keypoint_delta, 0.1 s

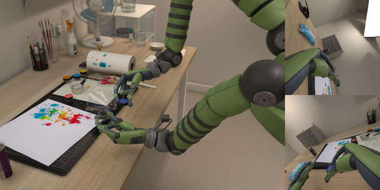R -60 524 870, -32 54 -77, -93 -1 38, 20, tips 16 16 147, 15 66 144, 6 37 67. L -122 519 768, -74 -24 62, 65 -5 76, 17, tips 17 -19 148, 15 -65 145, 7 -37 68. Camera 646, 0 50 87, 100 -1 0

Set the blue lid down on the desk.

R514551523487500506515501495t499511500i501489497m500500499 L500500500491500489510499511t499491500i501515495m500500499
